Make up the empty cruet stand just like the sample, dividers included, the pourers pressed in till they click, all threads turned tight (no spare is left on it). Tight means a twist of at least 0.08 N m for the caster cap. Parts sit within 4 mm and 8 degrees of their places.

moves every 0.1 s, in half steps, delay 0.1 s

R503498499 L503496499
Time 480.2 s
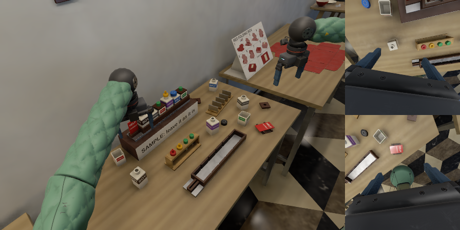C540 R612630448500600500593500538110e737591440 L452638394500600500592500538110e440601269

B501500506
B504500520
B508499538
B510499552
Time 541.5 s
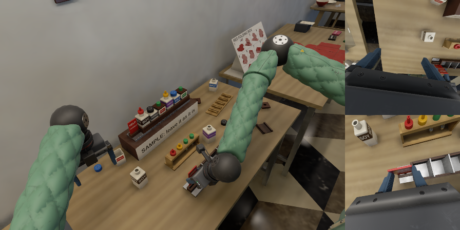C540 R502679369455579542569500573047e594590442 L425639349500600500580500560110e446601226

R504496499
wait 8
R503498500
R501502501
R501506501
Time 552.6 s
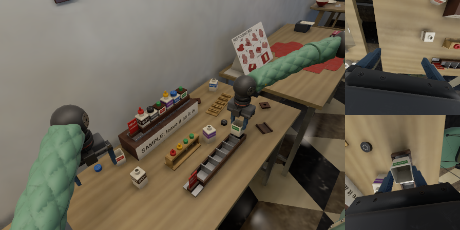C540 R560676431500600500573500431048e679603470 L425638349500600500580500560110e446601226

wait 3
R501498499
R501502499
R504504499499500501500
R504506499
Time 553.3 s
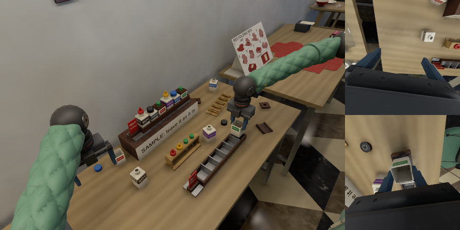C540 R560677431500600500573500431048e680604470 L425638349500600500580500560110e446601226

R503508500
R503510500
R503510500
R503508500
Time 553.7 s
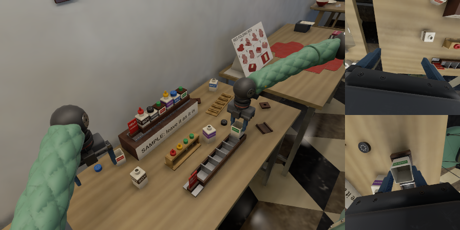C540 R560679431499600499573500431048e680605470 L425638349500600500580500560110e446601226

R501508499
R501508499
R503510500
R503508500
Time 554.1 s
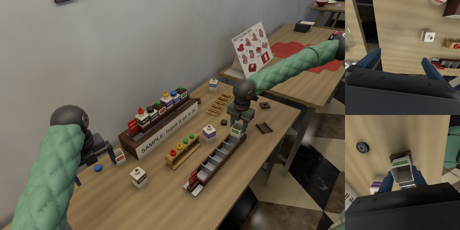C540 R560682431499600499573500431048e679606470 L425638349500600500580500560110e446601226

R504508499
R504508499
R503510500
R501510499
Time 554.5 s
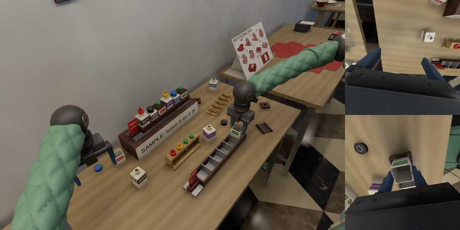C540 R561684431499600499573500431048e679608470 L425638349500600500580500560110e446601226

R501510499
R501508499
R503508500
R503508500
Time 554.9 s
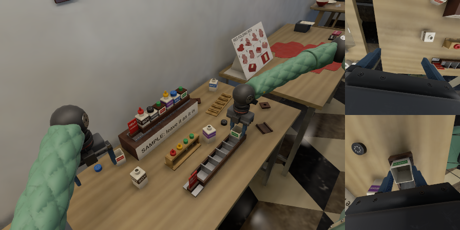C540 R560686431499600499573500431048e679609470 L425639349500600500580500560110e446601226

R503510500
R501506499
R501502499500500500510
R501500499500500500508
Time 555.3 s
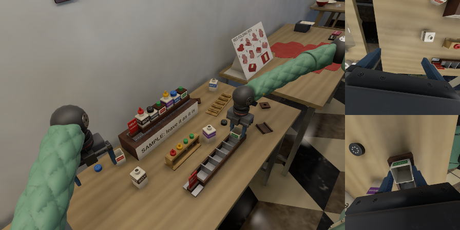C540 R560688431499600499573500431048e679610471 L425638349500600500580500560110e446601226

hold
R503498500
hold
hold
